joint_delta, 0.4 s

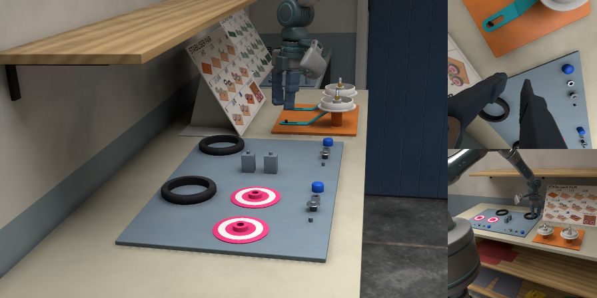R joints 49 56 85 12 38 -87, 471 -456 107, 11 6 -99, -47 88 0, 30. Torso joints 320. Base. Camera 818 1022 536, -10 -93 -34, -99 13 -5

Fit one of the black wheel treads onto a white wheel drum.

R406582365424563381500 B500500500
